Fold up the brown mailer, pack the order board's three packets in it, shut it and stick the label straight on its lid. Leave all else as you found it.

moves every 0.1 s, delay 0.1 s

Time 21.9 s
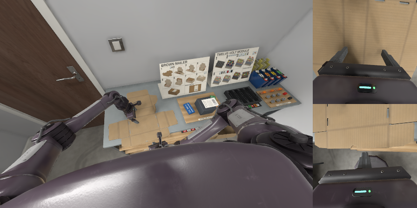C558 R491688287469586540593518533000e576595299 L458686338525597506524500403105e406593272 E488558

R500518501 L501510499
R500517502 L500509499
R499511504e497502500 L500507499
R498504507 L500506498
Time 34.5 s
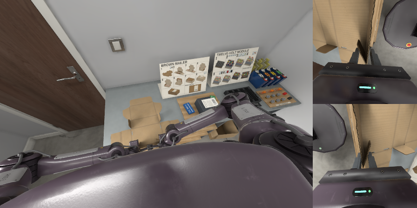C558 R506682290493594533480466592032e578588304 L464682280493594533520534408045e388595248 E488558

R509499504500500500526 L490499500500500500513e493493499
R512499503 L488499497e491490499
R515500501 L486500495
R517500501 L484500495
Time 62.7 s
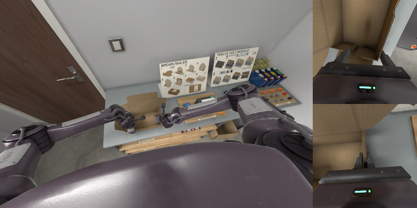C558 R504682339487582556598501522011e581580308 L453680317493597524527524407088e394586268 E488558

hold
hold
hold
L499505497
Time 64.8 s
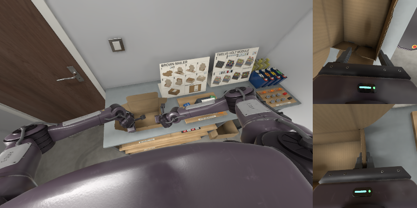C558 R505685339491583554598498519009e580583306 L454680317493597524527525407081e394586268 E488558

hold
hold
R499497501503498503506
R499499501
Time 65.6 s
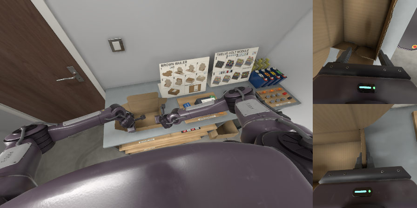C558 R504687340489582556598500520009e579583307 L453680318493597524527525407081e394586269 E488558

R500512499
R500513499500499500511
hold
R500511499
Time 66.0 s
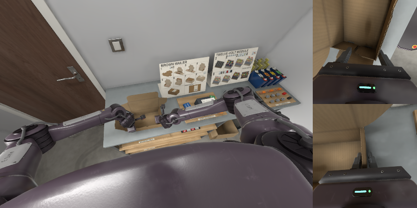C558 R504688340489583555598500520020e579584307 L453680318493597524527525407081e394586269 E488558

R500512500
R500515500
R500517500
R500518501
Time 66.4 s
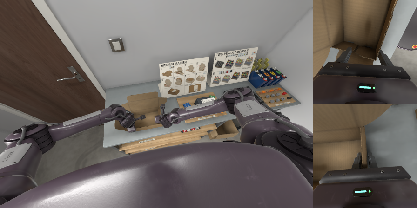C558 R504688341488584554598501521020e579584308 L453680319493597524527525407081e394586270 E488558

R501519501
R501519501
hold
hold
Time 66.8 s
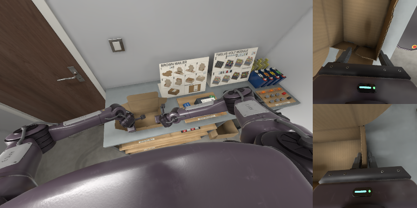C558 R504689341487584552598502521020e579584308 L453680319493597524527525407081e394586270 E488558

R502509501505501499500e491501504
R503500500505502499500
R503495500506502500500
R502492500506501500497
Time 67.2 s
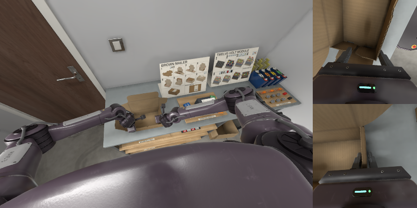C558 R505687339489584553598501520020e580583307 L454680317494597523527524407080e395586269 E488558

R501493499
hold
R499498499
R500499500500500500497
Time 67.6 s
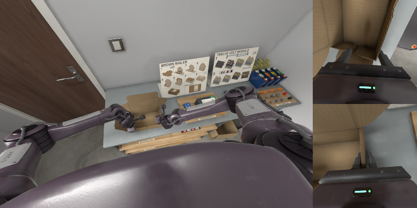C558 R505685339489582557598500519018e580582307 L453680317493597523527524407080e394586268 E488558

R500500500500500500497
R500500500500500500497
R500500500500500500497
R501500500500501500497
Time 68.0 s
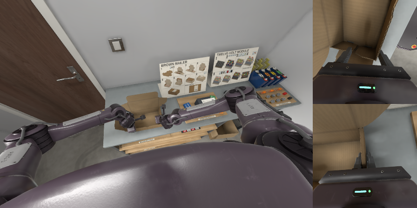C558 R505685339489582556598500520012e580582307 L453680317493597523527524407080e394586268 E488558

R501500500500501500497
R501500499500500500500
R501500499500500500497
hold
R501499499
hold
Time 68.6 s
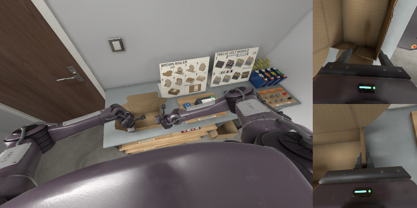C558 R505686339489582556598500519009e580583307 L454680317493597523527524407080e394586268 E488558

R501499499
R501498499
hold
R501498499
R501498499
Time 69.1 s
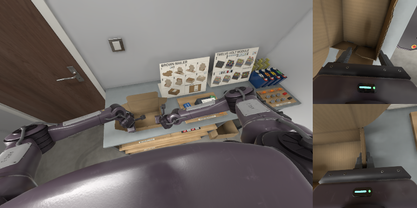C558 R505685339490582556598499519009e580583306 L454680317493597523527524407080e394586268 E488558

hold
hold
R501503500
R501507500
R501509499
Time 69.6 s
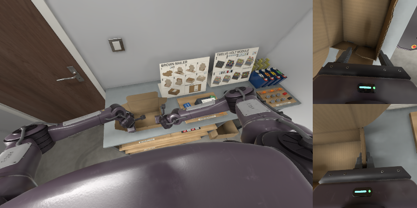C558 R505685339490582556598499519009e580583306 L454680317493597523527524407080e394586268 E488558

R501510499
R501513499
R501516499
R501518499e491506501
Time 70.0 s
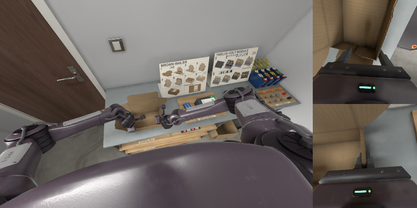C558 R505687340489581557598500519009e579583307 L453680318493597523527524407080e394586269 E488558

R501520499e490506501
R501521499
R501522499
R501522499
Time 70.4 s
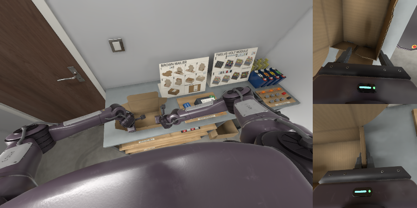C558 R505688341489582556598500519009e578584308 L453680319493597524527524407080e394587270 E488558

R501523500
hold
hold
R499501502500500500500 L499501502500500500500
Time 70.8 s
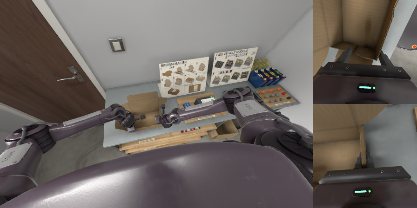C558 R505688341489583555598501519009e578584308 L453680319493597524527524407080e394587271 E488558

hold
hold
hold
hold
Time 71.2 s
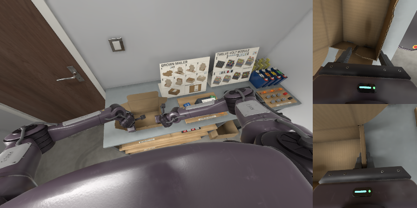C558 R505688339489584553598500519009e580584305 L453680318493597524527525407080e394586268 E488558

R500505499505500501500 L501496499
R500509500507500501500 L501492501499501500506
R500513500 L499492504499504500500
R500516500 L495496506500507500500
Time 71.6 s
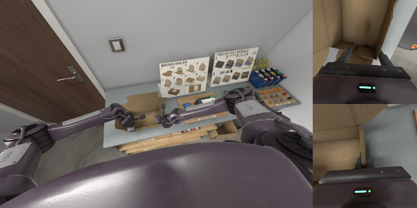C558 R505688340489582556598501519009e579584307 L454679318493597524526525407080e394586269 E488558

R500517499 L495499506500505500500
R501517499 L498502503
R501519499 L499504503
R501520499 L499505502
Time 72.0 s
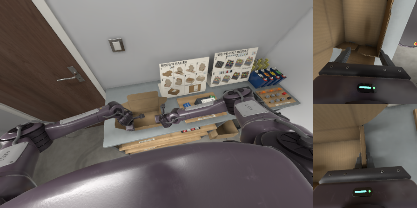C558 R505688341489583555598501519009e579585307 L452678320495597523520524405086e393585270 E488558

R501521499505499501507 L499506502
R500501502500500500500 L500499501500500500500
hold
hold
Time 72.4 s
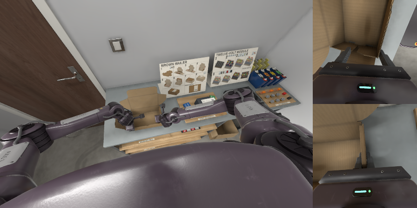C558 R505688341490584553598500519009e580585307 L452679321495597524520524405086e393585270 E488558

L501499498
hold
R499502499504500501500 L501501499500500500497
R499504501506500501500 L500507500
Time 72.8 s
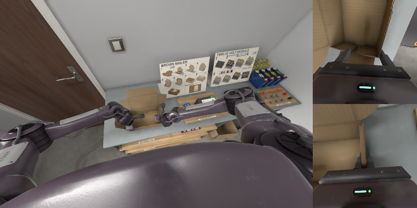C558 R505688341490584553598500518009e580584305 L452678320495597523520524405086e393584269 E488558

R499507502506500501500 L499509501
R500510500 L499507500
R501512500504500500510
R502512500504500500505
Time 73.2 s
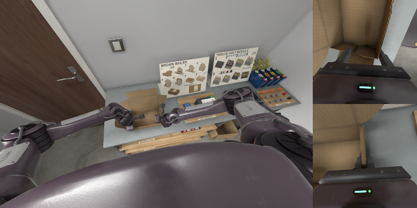C558 R504688342489582556598500518009e579585307 L452680321495597524520525405083e393585270 E488558

R503512500
hold
hold
hold
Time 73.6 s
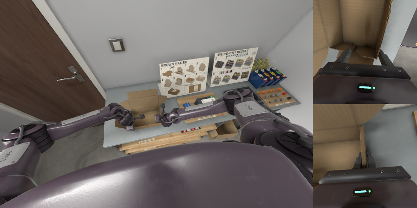C558 R505688343489582556598500518014e579585307 L452680321495597524520525405082e394585270 E488558

hold
R502515500
R501518499
R502520500
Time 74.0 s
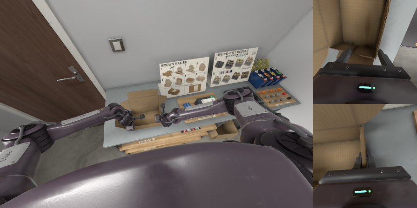C558 R504688343489582556598501518014e579585307 L452680321495597524520525405082e394585270 E488558

R502521500
R502521500
hold
hold
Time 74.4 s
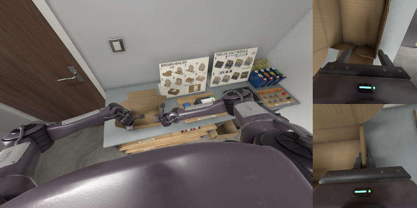C558 R504689343489583555598501518014e579586307 L452680322495597524520525405082e394585271 E488558

R502515500505500499494 L500499503
R502509500 L499493503499500500523
R502504500506500500500e494497505 L499482503499498499500
R501499500 L498473501500494498460
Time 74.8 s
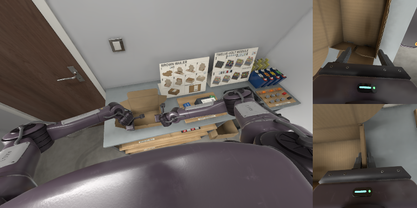C558 R505688342489583555598501518013e580585306 L452678321495597524520524405083e393584269 E488558

R500499500 L493470502502481494460
R500500500504500500497 L487474504504467490460
L483480506505459488460e488497486
R500501499 L481484507505457488460
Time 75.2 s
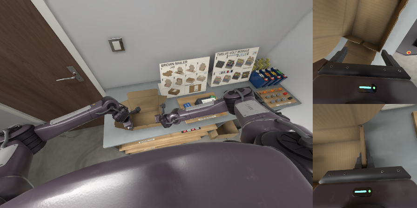C558 R505687341490582557598500518009e579584306 L449667322497597525548524415105e389583265 E488558

L481486508505456487460
L481487507505456487460
L477486506505456487460
L471487505504458487460
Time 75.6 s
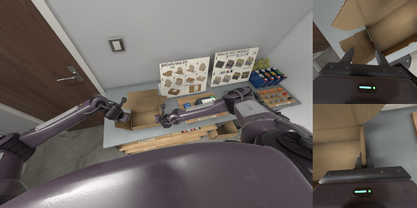C558 R505687341490581558598500518009e579584306 L439660326496595531596512474065e383583256 E488558

L461492501503468488460e480488474
L454497496503480490474
L459500495502491493500
L471501495501498496500
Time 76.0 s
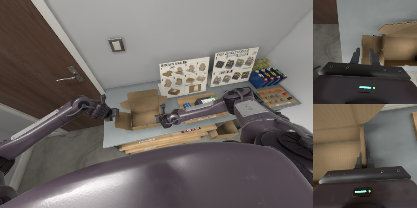C558 R505687341490581558598500518009e579584306 L424657326498594534599497514024e376578246 E488558

L486501497
hold
L501500500500501500500
hold
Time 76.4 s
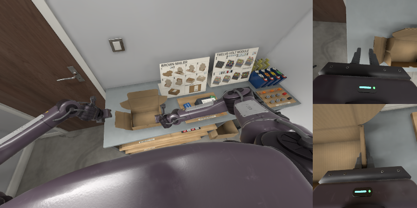C558 R505687342490581558598500518009e579584306 L416658325501594535599493516024e373575241 E488558

hold
hold
hold
L502499499
hold
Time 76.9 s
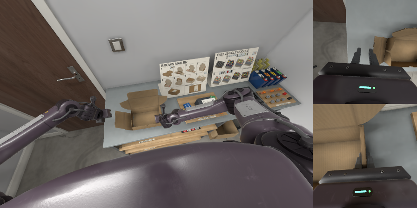C558 R505687341490581558598500518009e579584306 L416658325501594535599493515024e373575240 E488558

L502500499
hold
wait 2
L501514499500500499500
L501527500501501498500
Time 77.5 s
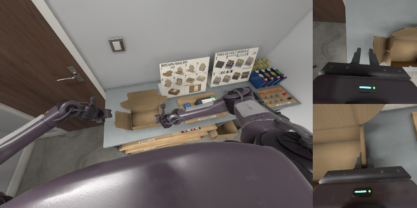C558 R505687341490581558598500518009e579584306 L416658325501594535599493515024e374576240 E488558

L504529500501501497500
L509521501501501497500
L519508502501501497500
L528495504501501497508
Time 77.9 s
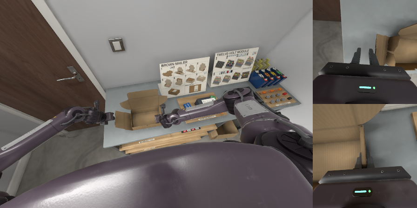C558 R505687341490581557598500518009e580584306 L418669325505593535598489514024e375579240 E488558

L530487505500501498500
L530486504500501499525
L530489503500500501500e510506519
L530492503499499504519
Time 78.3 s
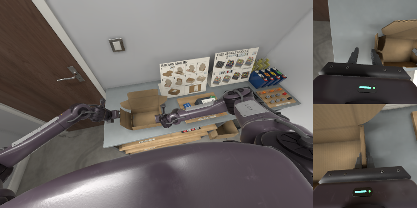C558 R505688342490582557598500517009e579584306 L431664328509593537598486513048e378582246 E488558

L530495503498499506500
L528499503498498508510
L522500502498498508500
L518498502499498507500
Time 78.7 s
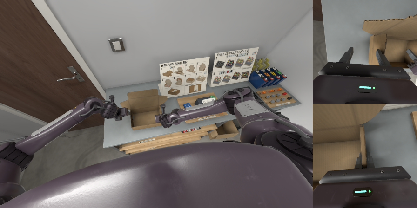C558 R505688341490581557598500518009e579584306 L441662330501594535599493516071e385586255 E488558

L519503502
L522509502500500502500
L520515502
L517518502
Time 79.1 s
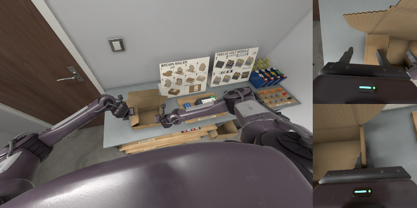C558 R505687341490581557598500517009e580584306 L449664331494594534598500518071e393591262 E488558

L512521501503500500500
L508522500506500500488e500501498
L503522499507500501500
L501521499507500501466
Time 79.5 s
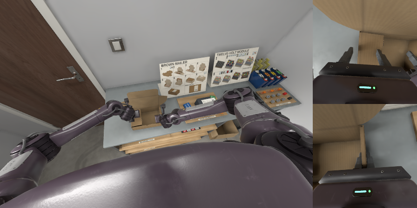C558 R505688341490581557598500518009e579584306 L455674332493592539598500518072e395593262 E488558

L499520499506500501500
L496518499505500501467
L497515498504500500500
L499513497504501500484
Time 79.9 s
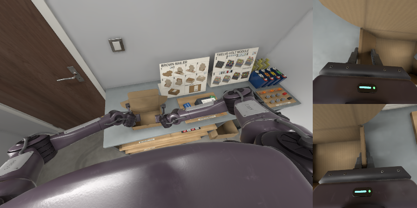C558 R506688342490582557598499517009e579584306 L453681332491588546598500518031e394593261 E488558

L498510497503501501500
L497509497502500501500
L494509497502500501500
L492509496503500501490
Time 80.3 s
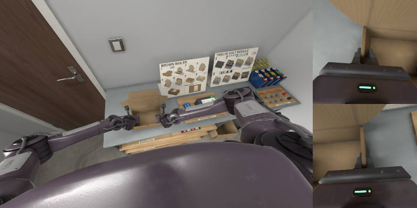C558 R505688342490581557598500517009e579584307 L452683332492585552598499518022e391591261 E488558

L492509496504499502490
L492508496503499503490
L493507497
L493506497
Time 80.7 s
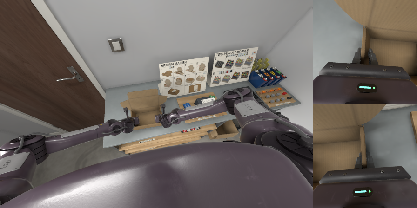C558 R505688342490581557598500517009e579584306 L451682332492582557598497517021e390590261 E488558

hold
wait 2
L498503498498500503513
L502501499496500502500
L504505499493501501500e510507504
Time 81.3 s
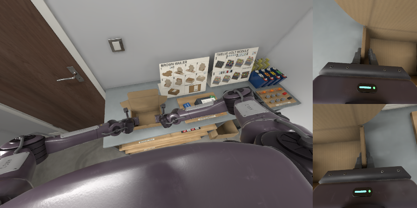C558 R505688342490582557598500518009e579584306 L451682332492582557598498517021e390590260 E488558

L505511499490501501500e513509505
L502512500488500500500e515511505
L500512499488500499500
L497507498493500499500
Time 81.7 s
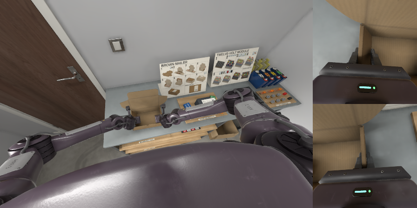C558 R505688341490582557598500518009e579584306 L453686332493589544599500517034e396594262 E488558

L493503498
L490500498
L489498498502500501500
L489498498503500501500
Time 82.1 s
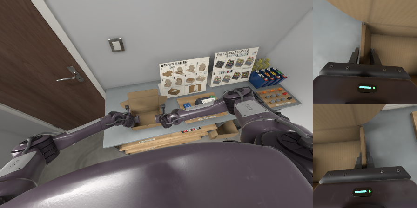C558 R505688341489581557598500518009e579584306 L451688331494591540599499517035e395594261 E488558

L488498498503499501500
L487498498502499502500
L487498498502499502500
hold
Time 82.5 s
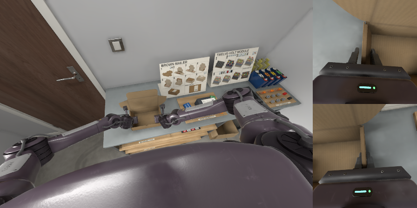C558 R503687341488581557598501519009e579584306 L449687330494590544599498517036e392592258 E488558

hold
hold
L492499499502499503500
L489499497503499503500
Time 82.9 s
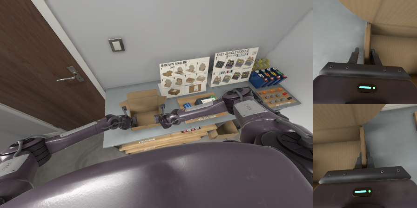C558 R503687341488581557598501518009e579584306 L448687330494589545599498517036e391592258 E488558

L488498497503499502500
L487498498503499502500
L488498498504499503500
L488499498504499503500
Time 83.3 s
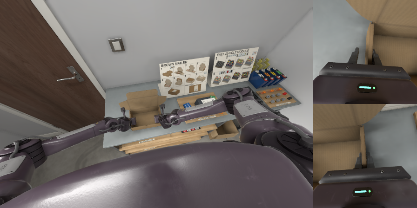C558 R503687341488581557598501519009e579584306 L446686330494587549599498517036e389591257 E488558

L489499499504499503500
L489498499
L490498499502499502507
hold
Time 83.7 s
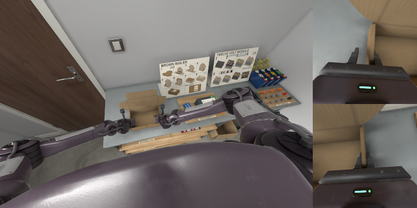C558 R503687341488581558598502519009e578584306 L445686329491585552598499518037e388590256 E488558

hold
hold
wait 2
L495501500503500501500
L499502500505500502500
